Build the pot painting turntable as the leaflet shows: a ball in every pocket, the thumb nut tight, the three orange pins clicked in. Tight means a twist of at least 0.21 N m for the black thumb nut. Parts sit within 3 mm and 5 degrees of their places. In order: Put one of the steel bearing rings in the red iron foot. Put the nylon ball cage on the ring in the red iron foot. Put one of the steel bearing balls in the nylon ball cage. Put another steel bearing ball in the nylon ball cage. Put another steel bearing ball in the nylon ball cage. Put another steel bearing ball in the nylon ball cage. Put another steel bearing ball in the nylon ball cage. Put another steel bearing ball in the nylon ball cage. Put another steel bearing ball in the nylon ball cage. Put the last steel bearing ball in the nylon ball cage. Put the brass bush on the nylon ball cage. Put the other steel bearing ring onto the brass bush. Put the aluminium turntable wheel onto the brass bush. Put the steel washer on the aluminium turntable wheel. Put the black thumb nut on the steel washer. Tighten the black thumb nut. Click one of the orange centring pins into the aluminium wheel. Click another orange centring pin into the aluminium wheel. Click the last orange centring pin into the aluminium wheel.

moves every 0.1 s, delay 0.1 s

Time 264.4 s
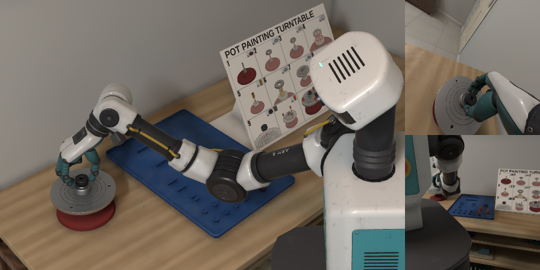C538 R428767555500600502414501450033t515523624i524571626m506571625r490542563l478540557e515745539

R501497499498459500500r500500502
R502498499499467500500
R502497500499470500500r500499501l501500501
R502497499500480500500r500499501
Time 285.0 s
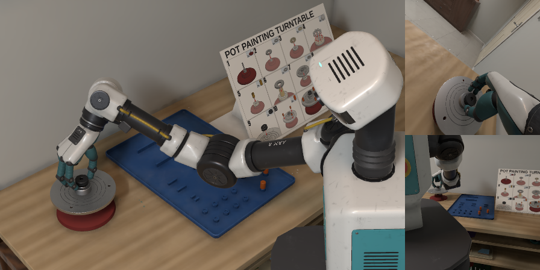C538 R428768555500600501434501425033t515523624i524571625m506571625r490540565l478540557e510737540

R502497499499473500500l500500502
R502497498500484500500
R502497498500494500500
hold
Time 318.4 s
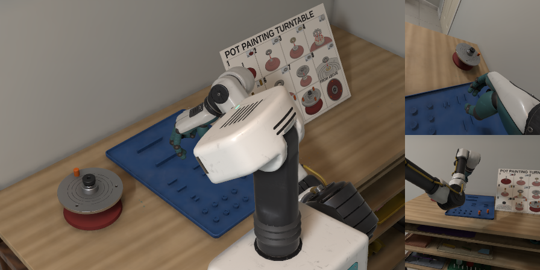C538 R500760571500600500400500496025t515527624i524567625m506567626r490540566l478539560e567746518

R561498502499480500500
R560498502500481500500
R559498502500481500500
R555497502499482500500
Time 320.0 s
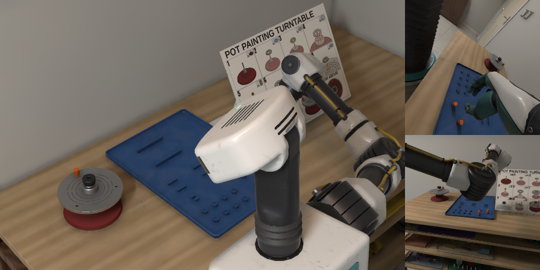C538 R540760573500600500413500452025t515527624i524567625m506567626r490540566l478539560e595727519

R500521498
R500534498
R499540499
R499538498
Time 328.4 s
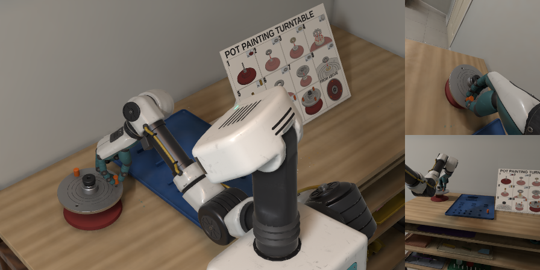C538 R448769558500600500400500491006t515534624i524555625m507555625r490543556l478542551e514746502

R500503499
R500503499
R500504498t499512497
R500504498t499513496i499496499m499491495
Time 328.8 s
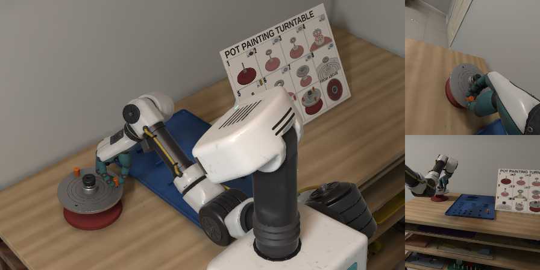C538 R447771558500600500400500491005t515534624i524554625m507555625r490543556l478542551e514746501

R501504498t500515495m499490495
R501504499i499495498
Rm499490495
R501503499500500499500
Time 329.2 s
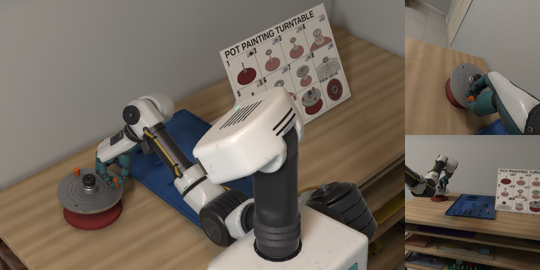C538 R447771558499600500400499491005t515535624i524554625m506555625r490543556l478542551e514747501

hold
hold
hold
R500505498
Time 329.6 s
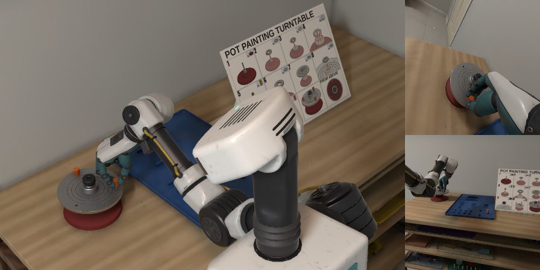C538 R447771558500600500400500491004t515535624i524554625m505555625r490543556l478542551e514747501

R500507498
R501509498
R501510498
hold
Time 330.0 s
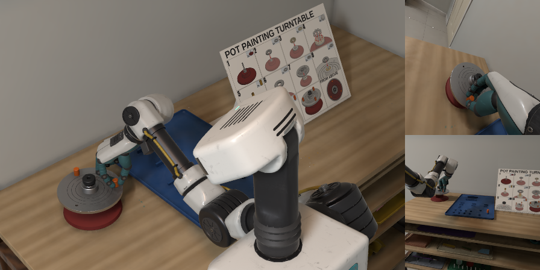C538 R447772558500600500400500491004t515535624i524554625m505555625r490543556l478542551e514747501

hold
hold
R501502498t500507498i499498499m500495498
R501499498t500501500i500500501m500499500
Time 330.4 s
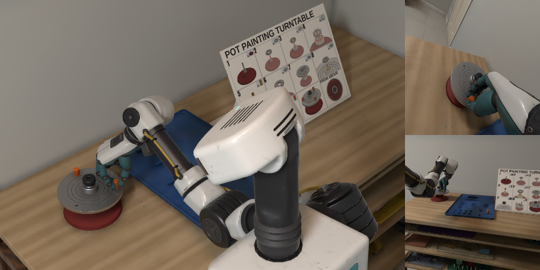C538 R447773558500600500400500491005t515535624i524554625m505555624r490543556l478542551e514747501

R500497499t500498500i500502500m500502500
R500497499t500496500i500504500m500504500
R501495498t500492499i501511499m500511500r500499502l500499501
R501492498t500492500i501513500m500512501r500497503l500499504
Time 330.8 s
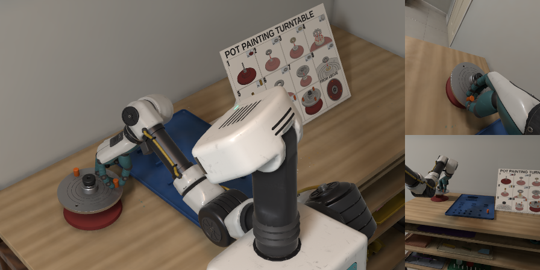C538 R447772558500600500400500491013t515530624i524559625m505559624r490543556l478541551e514747501

R503482499t500496500i500509500m501508500r500498506l500499503
R507473501i499503500m501502500r500499504l501499505
R522469506t500501500i499500500r500500503l500500503
R538473511500499500500r500500502l500500503
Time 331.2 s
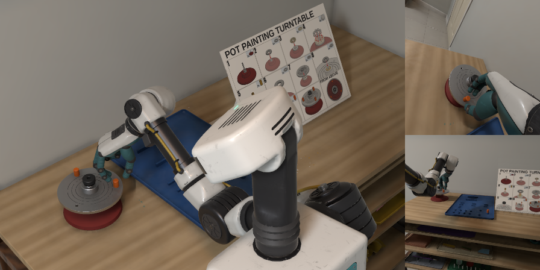C538 R451764559500600500400500491026t515526624i524567625m506567625r490541562l478540556e515745503

R552483515r500500502l500500502
R557492517r500500502
R558498517499499500500r500500502
R558498517500498500500r500500502l501500501
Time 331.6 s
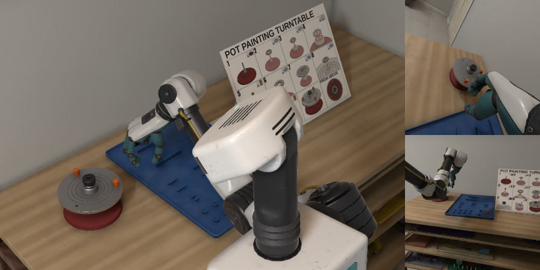C538 R475760567500600500401500489025t515527624i524567625m506567625r490540564l478540558e533748512

R558498517r500500502
R559498517l500499501
R558498517499499500500l500499501
R558498517
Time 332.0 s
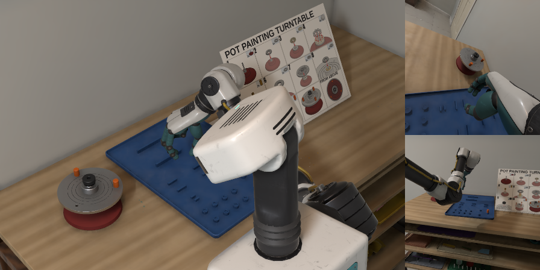C538 R495760573500600500401500488025t515527624i524567625m506566625r490540566l478539560e556746518

R558499517500499500500
R559499517500499500500
R558498517
R559498518500499500500
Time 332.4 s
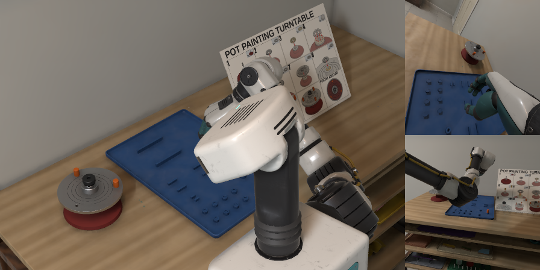C538 R520760581500600500401500486025t515527624i524567625m506566625r490540566l478539560e577738521

R557498517
R554498516500499500500
R545498512
R532498508500499499500
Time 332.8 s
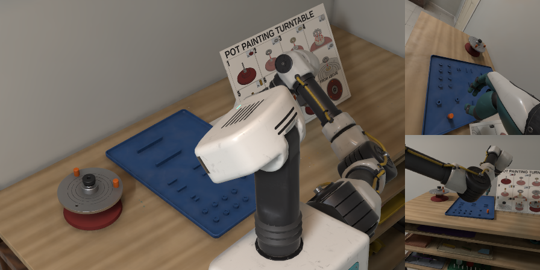C538 R540760587499600500401499485025t515527624i524567625m506566625r490540566l478539560e590729521

R517498503
hold
hold
hold
hold
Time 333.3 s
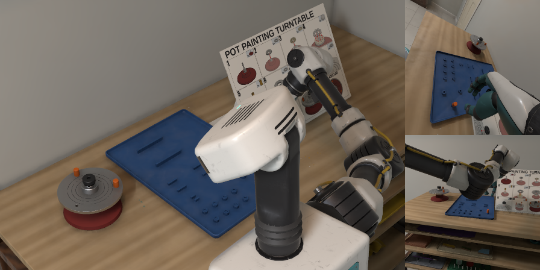C538 R543760588500600500401500484025t515527624i524567625m506566625r490540566l478539560e591727521

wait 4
R500509499t500502500i500501500
R500521498t501507499i500498500m500498500r500500499l500500499
R500534498t500502499i500501500m500499500r500499500
R500540498t500506499i500497500m500497500r500500498l500500498
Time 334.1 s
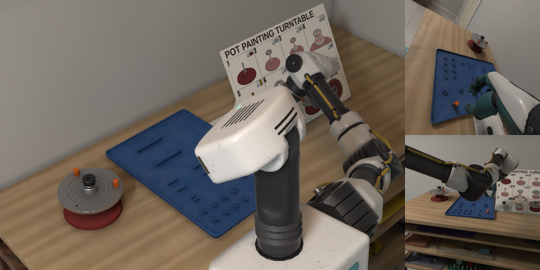C538 R543769588500600500401500484020t515531623i524567625m506565625r490540566l478539559e590730520

R499537498t499496501i500500501m500501501r500500501l501500500
R499531498
R500523498r500500501
R500519498t500498500m500501500
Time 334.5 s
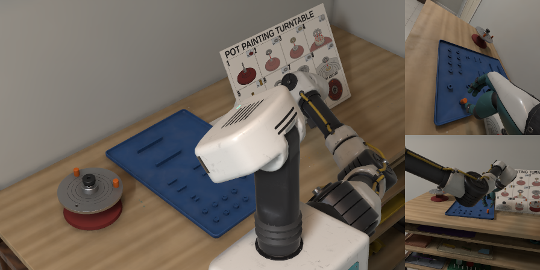C538 R542781588500600500401500485023t515528624i524567626m506566626r490540566l479539559e587736519

R500515498
R500511498
R500505498
hold
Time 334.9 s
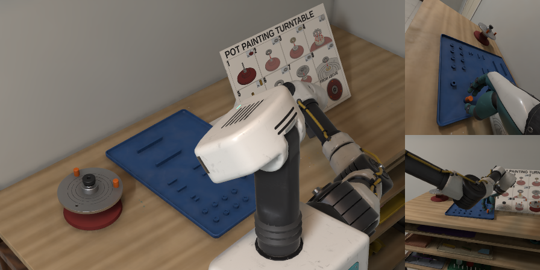C538 R542786588501600500401500484024t515527624i524567626m506566625r490540566l479539559e586738518

hold
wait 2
Rt500505500i500493500m500495500
hold
Ri500493499m500494499
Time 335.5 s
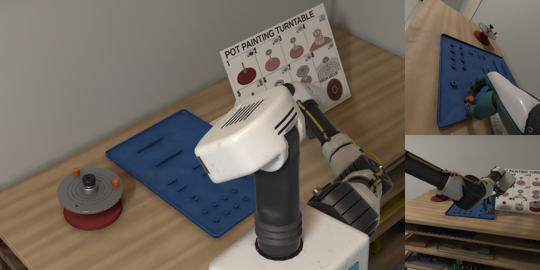C538 R542786588501600500401500484017t515530624i524562626m506563626r490540566l479539559e586738518

Rt500504500i500493499m500494499
Rt500504500i500494500m500495500
Rt500504500m500496500
Rt500499500i500496500m500496500
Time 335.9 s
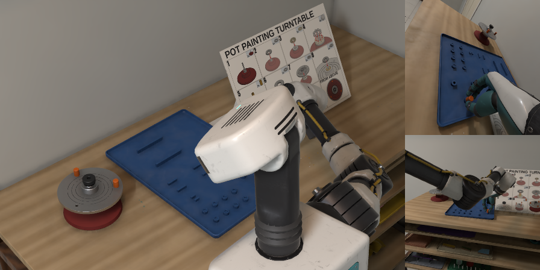C538 R542786588500600500401500484008t515533625i524556626m506558625r490540566l479539559e586738518

Rt501504499i499497499m500499499
Rt501511497i499495498m500497498r500501498l500500498
Rt502518494i498494497m499495497r500500497
Rm499494497l501500497
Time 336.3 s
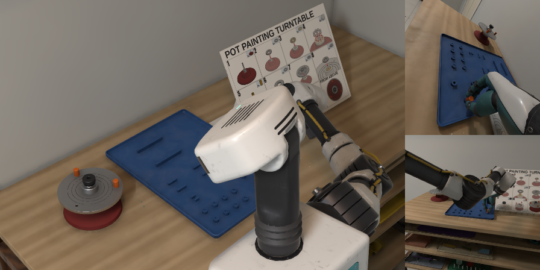C538 R542786588500600500401500484006t515535624i524555626m506557625r490540564l479539558e586738518

Ri498492497m499492497r500500497
Ri498491497r500500497l501501497
hold
Rr500500497l500500498
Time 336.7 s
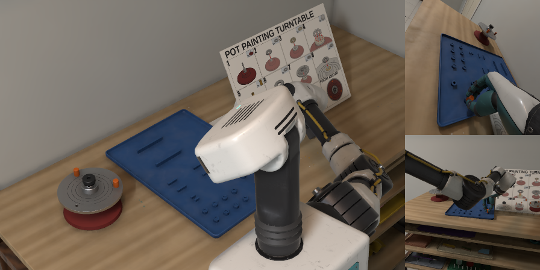C538 R542786588500600500401500484004t515536624i524554626m506557625r490540561l479540554e586738518

Rl500500498
R500492499
R500481499r500501497l500501498
R500466498
R499454497500498500500
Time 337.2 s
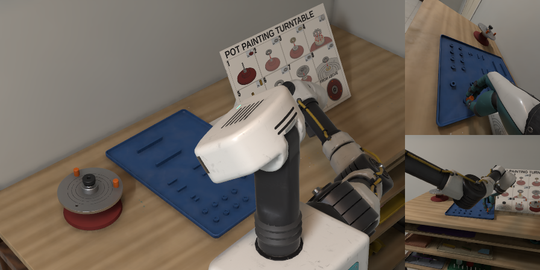C538 R542782588500600500401500484004t515536624i524554626m506557625r491541558l479540552e588735519

R493449495500497500500
R482448492500495500500m500492496r499501499l500501499
R469457486500495500500
R457471481500495501500
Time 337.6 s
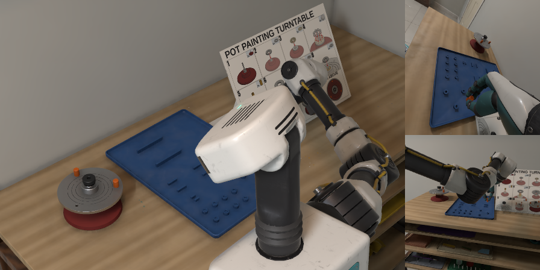C538 R536762586500600500402501479004t515536624i524554626m506557625r490542556l478541551e586731522

R449485477500495500500r500502499
R446493477500495500500
R446496477500496500500
R446498477500496500500
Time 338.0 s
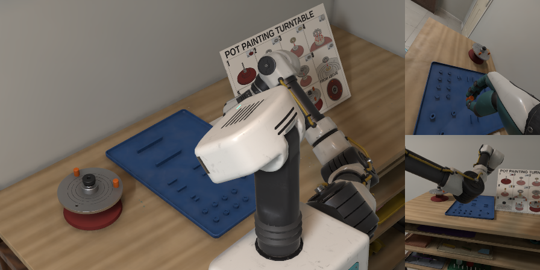C538 R516758577500600500404500473004t515536624i524554626m506557625r490543556l478542551e573738522

R446498476500496500500
R446498476500495500500
R445498477500496501500
R445498477500496501500
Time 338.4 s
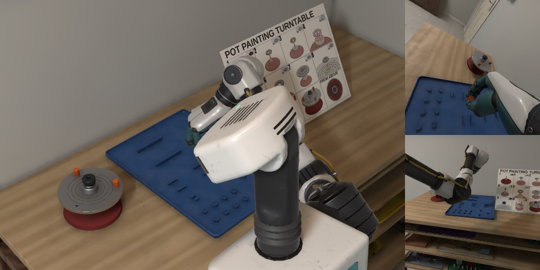C538 R497758570500600500405500468004t515536624i524554626m506557625r490543556l478542551e553745519

R446499477500496500500
R446498476500495500500
R446498477500495500500
R446498477501496500500
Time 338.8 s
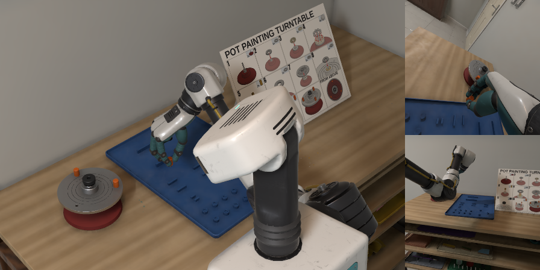C538 R473758560500600499408500462004t515536624i524554626m506557625r490543556l478542551e532746513

R446498477501496500500
R446498476501496500500t501514495
R446498476500496500500
R446498477500496500500
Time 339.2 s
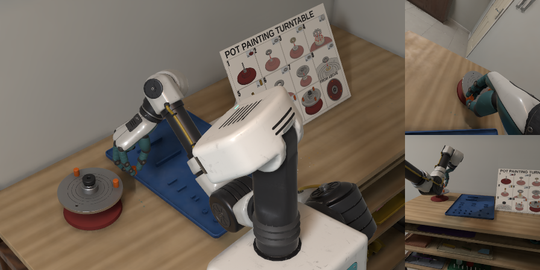C538 R454758552500600500410500457004t515536624i524554626m506557625r490543556l478542551e513741505

R447498477501496501500
R448498477501496501500
R455498480501496500500
R465497485
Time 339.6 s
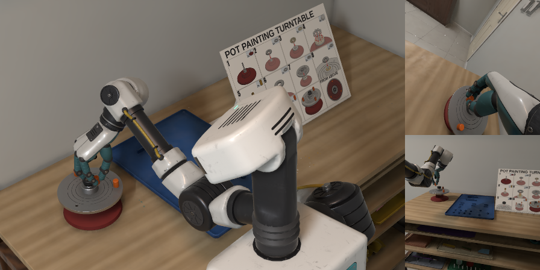C538 R434759544500600500412500452004t514536624i524554626m506557625r490543556l478542551e500731500

R478498490
R490498494500499501500
R498498498
hold
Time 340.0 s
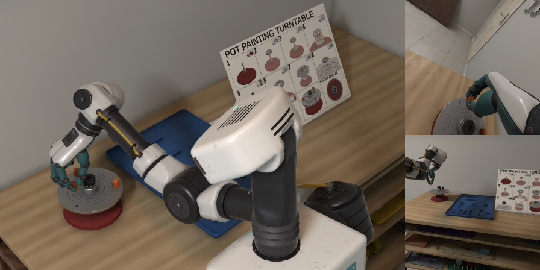C538 R426758541500600500413500450004t514536624i524554626m506557625r490543556l478542551e497727499

hold
hold
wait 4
R500508498
R500518497
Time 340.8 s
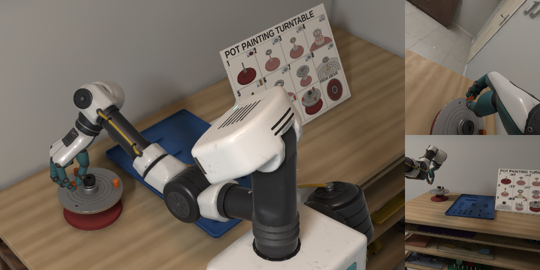C538 R426758541500600500413500450004t514536624i524554626m506557625r490543556l478542551e497727499

R501523497
R500518498
R500510499
hold
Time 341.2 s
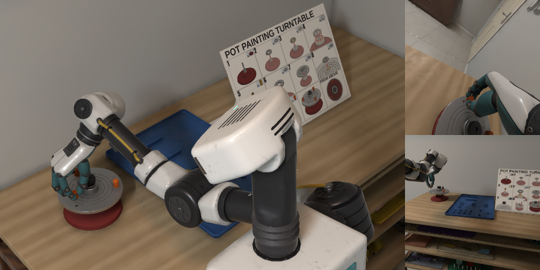C538 R426767541500600500413500450004t514536624i524554626m506557625r490543556l478542551e497729498

R501499498
hold
hold
hold
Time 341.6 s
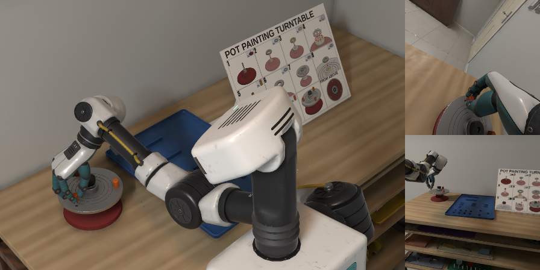C538 R426767541500600500413500450004t514536624i524554626m506557625r490543556l478542551e498730498

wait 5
R500501499t502513496m500491496
R501504499
R501505498
R501504498
